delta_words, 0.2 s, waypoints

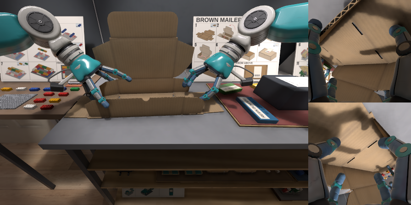R 140 187 333, -56 82 -8, -81 -57 -13, 81, tips 0 -48 123, 46 0 123, 0 47 123, -47 0 123. L -141 189 323, 58 82 2, -81 57 -14, 126, tips 0 65 124, 76 0 121, 0 -74 123, -77 0 121. Base. Head 0 36. Camera 242, 0 58 81, 100 0 0

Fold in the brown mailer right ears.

R left 5 near 20 cw 1i501500500m500500500r500500500 L right 2 down 14 near 2 tipnear 1 tipright 2t500508497i497500501m500501501r504500502 B500500500 E503497
